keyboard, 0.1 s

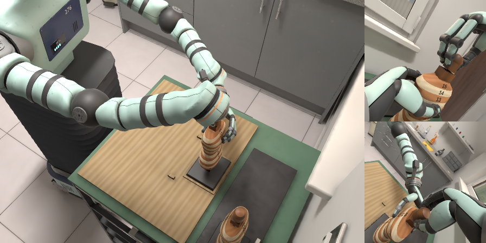R 84 680 485, 0 100 0, 52 0 85, 20, tips 13 22 105, 20 56 106, 5 54 105. L 86 760 490, -48 21 -85, -87 0 49, 47, tips 13 -10 104, 20 -68 105, 6 -70 106. Base. Camera 983, 0 82 57, 100 1 0

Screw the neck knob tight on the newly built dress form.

R> x17 thumb 0 3 -2 index 0 -2 -1 middle 0 -1 -1 L> x15
